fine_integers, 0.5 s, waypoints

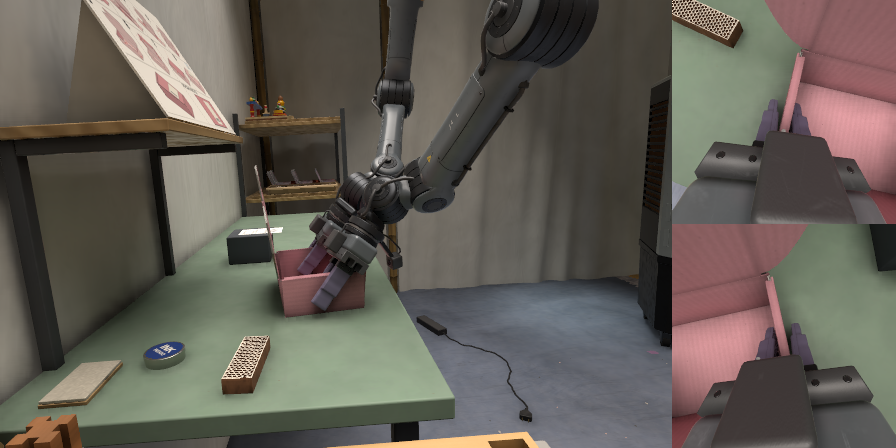R 353 -101 27, 63 -9 -77, -2 -100 9, 22. L 343 114 28, 63 14 -76, 12 -99 -8, 19. Base. Camera 396 766 268, -13 -98 -17, -99 14 -6
35334,-10116,2680,28709,145,10228,2246,34262,11385,2767,-28376,-1342,-10317,1932,0,0,0

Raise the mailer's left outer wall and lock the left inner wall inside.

35305,-10314,2680,28713,154,10220,3441,34233,11188,2367,-28494,-1392,-10155,3362,40,-9,2
